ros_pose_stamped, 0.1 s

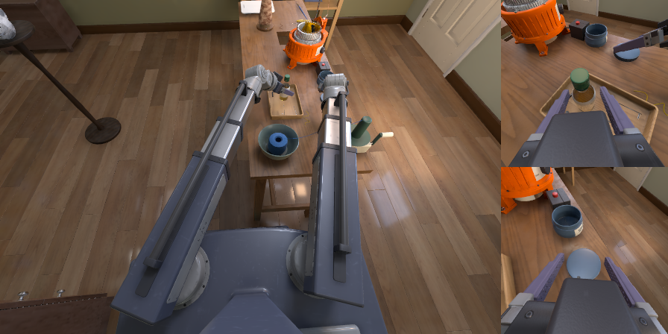R 723 -407 799, 61 -36 -70, -50 -86 1, 80. L 745 -206 812, 47 -60 -65, -80 -60 -1, 60. Camera 27 -5 1411, 49 -3 -87, -6 -100 0
right_pose: {position: {x: 0.7226, y: -0.4074, z: 0.7993}, orientation: {x: 0.890, y: -0.240, z: 0.372, w: 0.103}}
right_gripper: {position: 0.0800}
left_pose: {position: {x: 0.7454, y: -0.2057, z: 0.8121}, orientation: {x: 0.812, y: -0.406, z: 0.378, w: 0.182}}
left_gripper: {position: 0.0601}

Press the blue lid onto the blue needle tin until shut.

right_pose: {position: {x: 0.7232, y: -0.4080, z: 0.8058}, orientation: {x: 0.890, y: -0.240, z: 0.374, w: 0.104}}
left_pose: {position: {x: 0.7449, y: -0.2051, z: 0.8179}, orientation: {x: 0.811, y: -0.406, z: 0.379, w: 0.183}}
